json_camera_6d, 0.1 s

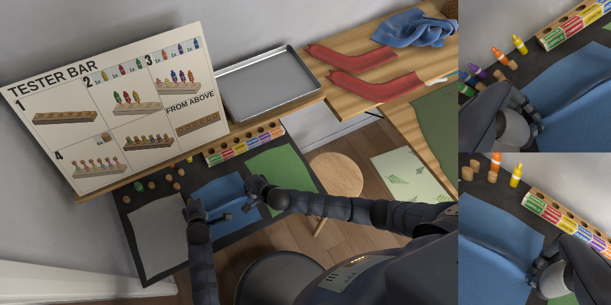R 72 155 1110, -13 47 87, -42 -82 39, 0, tips 15 38 123, 17 50 124, 7 45 63, -10 43 56, -22 41 51. L -94 225 1079, 13 37 92, 41 82 -39, 0, tips 16 -38 123, 17 -52 124, 7 -45 63, -10 -43 56, -22 -42 51. Base. Camera 1085, 0 -43 -90
{"right": {"position": [0.072, 0.155, 1.110], "rotation": [-0.899, 0.316, -0.302, -0.419, -0.822, 0.387], "gripper": 0.000, "thumb": [0.015, 0.038, 0.123], "index": [0.017, 0.050, 0.124], "middle": [0.007, 0.045, 0.063], "ring": [-0.010, 0.043, 0.056], "little": [-0.022, 0.041, 0.051]}, "left": {"position": [-0.094, 0.225, 1.079], "rotation": [0.901, -0.432, 0.045, 0.415, 0.822, -0.390], "gripper": 0.000, "thumb": [0.016, -0.038, 0.123], "index": [0.017, -0.052, 0.124], "middle": [0.007, -0.045, 0.063], "ring": [-0.010, -0.043, 0.056], "little": [-0.022, -0.042, 0.051]}, "base": [0.000, 0.000, 0.000]}

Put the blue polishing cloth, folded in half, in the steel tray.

{"right": {"position": [0.072, 0.156, 1.112], "rotation": [-0.900, 0.317, -0.299, -0.418, -0.820, 0.391], "gripper": 0.000, "thumb": [0.020, 0.073, 0.105], "index": [0.024, 0.019, 0.104], "middle": [0.007, 0.045, 0.063], "ring": [-0.010, 0.043, 0.056], "little": [-0.022, 0.041, 0.051]}, "left": {"position": [-0.095, 0.225, 1.079], "rotation": [0.901, -0.432, 0.047, 0.414, 0.821, -0.393], "gripper": 0.000, "thumb": [0.020, -0.072, 0.105], "index": [0.024, -0.020, 0.104], "middle": [0.007, -0.045, 0.063], "ring": [-0.010, -0.043, 0.056], "little": [-0.022, -0.042, 0.051]}, "base": [0.000, 0.000, 0.000]}
